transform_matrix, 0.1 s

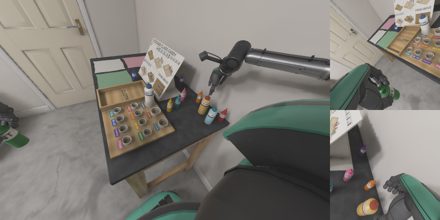R 367 -527 179, 0 0 -100, 62 -78 0, 66, tips 14 6 124, 21 87 126, 4 87 125, -12 88 122, -28 90 109. L 443 169 246, 1 0 -100, -91 42 -1, 24, tips 15 -26 125, 21 -64 126, 4 -65 125, -12 -59 122, -28 -61 109. Base. Head -35 40. Camera 119 -48 486, 55 -43 -71, -56 -82 7
right matrix: 0.785 0.620 -0.002 0.367 0.620 -0.785 -0.003 -0.527 -0.003 0.001 -1.000 0.179; gripper: 0.066; thumb: 0.014 0.006 0.124; index: 0.021 0.087 0.126; middle: 0.004 0.087 0.125; ring: -0.012 0.088 0.122; little: -0.028 0.090 0.109
left matrix: -0.422 -0.906 0.010 0.443 -0.907 0.422 -0.001 0.169 -0.003 -0.010 -1.000 0.246; gripper: 0.024; thumb: 0.015 -0.026 0.125; index: 0.021 -0.064 0.126; middle: 0.004 -0.065 0.125; ring: -0.012 -0.059 0.122; little: -0.028 -0.061 0.109
base: 0.000 0.000 0.000
head: -0.602 0.699

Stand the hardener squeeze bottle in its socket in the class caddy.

right matrix: 0.789 0.614 -0.006 0.365 0.614 -0.789 -0.009 -0.531 -0.010 0.003 -1.000 0.139; thumb: 0.015 0.006 0.124; little: -0.028 0.089 0.109
left matrix: -0.422 -0.907 0.009 0.444 -0.907 0.422 -0.001 0.169 -0.003 -0.009 -1.000 0.246; gripper: 0.009; thumb: 0.016 -0.031 0.124; index: 0.021 -0.062 0.125; middle: 0.005 -0.063 0.124
